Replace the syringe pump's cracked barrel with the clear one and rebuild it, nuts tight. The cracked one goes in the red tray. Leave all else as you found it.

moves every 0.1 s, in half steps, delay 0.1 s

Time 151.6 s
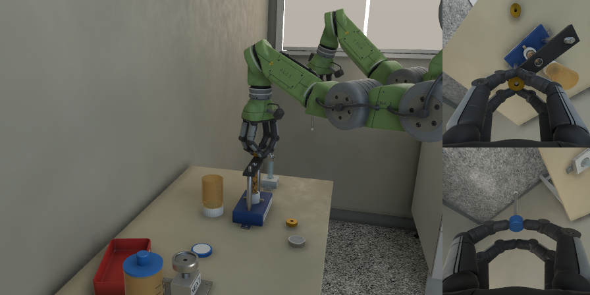C518 R578564598480594528418500443018t518484631i518517631m482505630r482494630e629543525 L528587517500600500420500440000t520507644i518493645m482492644r482508645e570541454

Ri503477485 L501494496500384500500
Ri503477485 L501496496500384500500
Ri503477485 L501496496500384500500
Ri503477485 L501496496500384500500e500484500
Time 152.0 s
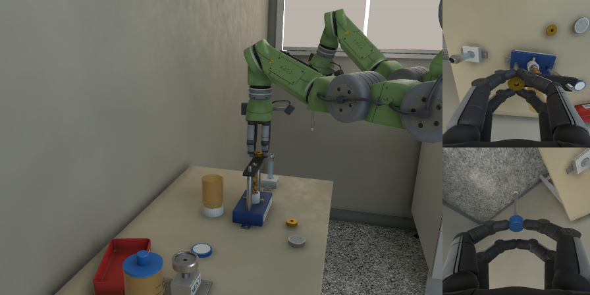C518 R578564598480594528418500443018t518484631i518517631m482505630r482494630e629543525 L528587517500600500491500400000t520507644i518493645m482492644r482508645e571537454

Ri503477485 L501496496500384502500
Ri503477485 L501496496502384502500
Ri503477485 L501496496502384500500
Ri503477485 L501496496502384500500
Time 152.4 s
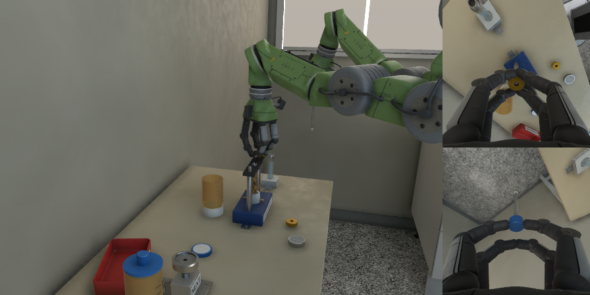C518 R578564598480594528418500443018t518484631i518517631m482505630r482494630e629543525 L527587517500600500569500427000t520507644i518493645m482492644r482508645e571533453

Ri503477485 L501496496500384500500e498482502
Ri503477485 L503496497500382500500e497494503
Ri503477485 L501496496500382500500e498498502
Ri503477485 L503496497502384500500e498502502
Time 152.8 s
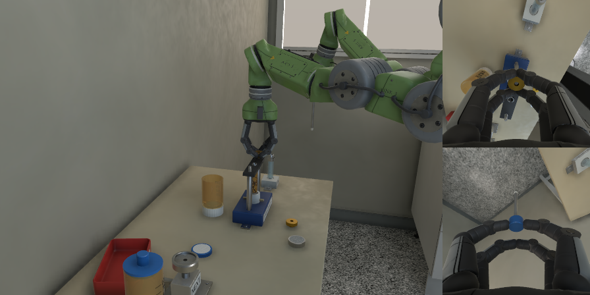C518 R578564598480594528418500443018t518484631i518517631m482505630r482494630e629543525 L527587517500600500600500504000t520507644i518493645m482492644r482508645e571530453

Ri503477485 L503496497502384500500
Ri503477485e498498502 L503494497500384500500e497498503
Ri503477485 L501496496500408500500t499494497i500513494m500511495r500488494
Ri503477485 L501496496500452500500t499500500i500504498m500503499r500496498
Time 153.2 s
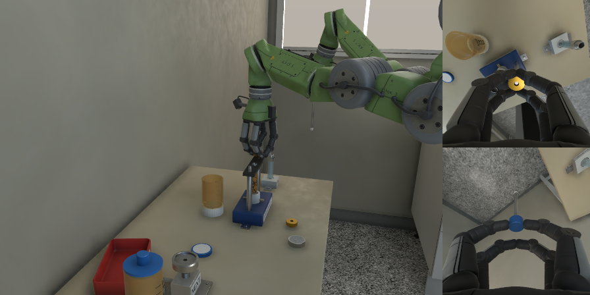C518 R578564598480594528418500443018t518484631i518517631m482505630r482494630e629543525 L527587517500600500565500576000t520507644i518493645m482492644r482508645e571530453

Ri503477485 L503496497500484500500t499507502i500494501m500495502r500505501
Ri503477485 Lt499509502i500491502m500492502r500508502
Ri503477485 Lt499509502i500490502m500491502r500508502
Ri503477485 L501498496i500492502m500492502r500507502
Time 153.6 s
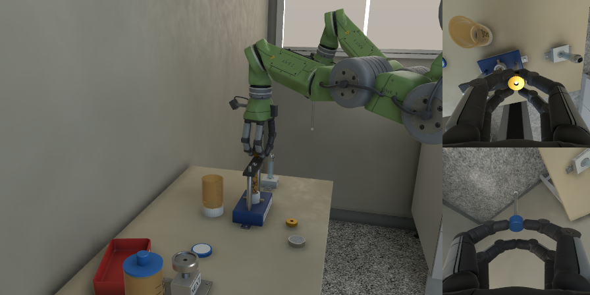C518 R578564598480594528418500443018t518484631i518517631m482505630r482494630e629543525 L528587517500600500555500584010t519514646i518487646m482487646r482513646e571529453

Ri503477485 Lt500502501i500496501m500497501r500503501
Ri503477485 L501500496500526500500t500499500i500499500r500501500
Ri503477485 L501500496500572500500i500501499m500501499r500499499
Ri503477485 L501498496500608500500
